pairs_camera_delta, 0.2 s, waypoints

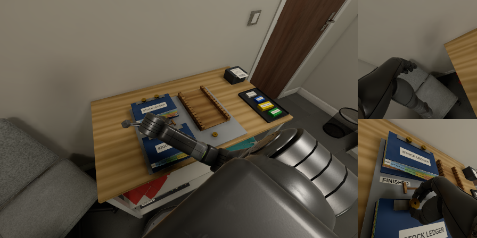R -100 67 700, -1 65 76, 7 -76 65, 19, tips 15 30 124, 24 65 125, 6 63 124, -10 42 56, -22 41 51. L -465 -39 321, 0 64 77, 62 60 -50, 96, tips 15 12 123, 21 -106 124, 4 -106 125, -13 -107 122, -28 -104 102. Base. Head -38 50. Camera 663, 0 -64 -77

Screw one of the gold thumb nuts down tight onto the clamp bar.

R: position x=-2 y=+0 z=-1 rotation rx=+0.6 ry=+1.1 rz=+0.3 grip=+1 thumb thumb_x=-1 thumb_y=-1 thumb_z=+0 index index_x=-1 index_y=+1 index_z=+0 middle middle_x=+0 middle_y=+1 middle_z=+0 ring ring_x=+0 ring_y=+0 ring_z=+0 little little_x=+1 little_y=-1 little_z=+1 | L: position x=-1 y=+0 z=+0 | base forward=+0 left=+0 turn_left=+0.0
